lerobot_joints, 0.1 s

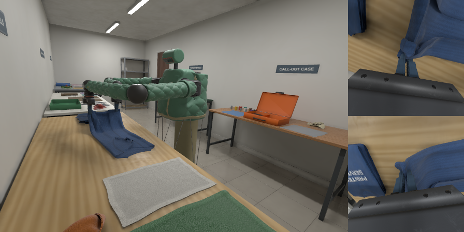R joints 88 55 -89 135 86 -98 80, 542 -209 955, 0 -14 -99, 0 99 -14, 8. L joints 88 10 -88 89 89 -84 79, 753 -209 954, 0 -13 -99, 0 99 -13, 6. Torso joints 629. Base. Camera 1086 1147 1264, -65 -72 -24, -75 66 6
{"right_j1.pos": 87.8, "right_j2.pos": 54.8, "right_j3.pos": -89.1, "right_j4.pos": 135.5, "right_j5.pos": 86.3, "right_j6.pos": -98.1, "right_j7.pos": 80.5, "right_grip.pos": 7, "left_j1.pos": 87.8, "left_j2.pos": 10.4, "left_j3.pos": -88.3, "left_j4.pos": 89.3, "left_j5.pos": 88.5, "left_j6.pos": -83.8, "left_j7.pos": 78.8, "left_grip.pos": 6, "t1.pos": 628.7, "forward.pos": 0.0, "left.pos": 0.0, "turn_left.pos": 0.0}

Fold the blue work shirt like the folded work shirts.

{"right_j1.pos": 90.8, "right_j2.pos": 50.7, "right_j3.pos": -88.9, "right_j4.pos": 134.7, "right_j5.pos": 89.8, "right_j6.pos": -100.5, "right_j7.pos": 83.9, "right_grip.pos": 5, "left_j1.pos": 88.4, "left_j2.pos": 13.6, "left_j3.pos": -86.3, "left_j4.pos": 91.9, "left_j5.pos": 90.1, "left_j6.pos": -83.9, "left_j7.pos": 78.2, "left_grip.pos": 5, "t1.pos": 625.1, "forward.pos": -0.1, "left.pos": 0.1, "turn_left.pos": 0.0}
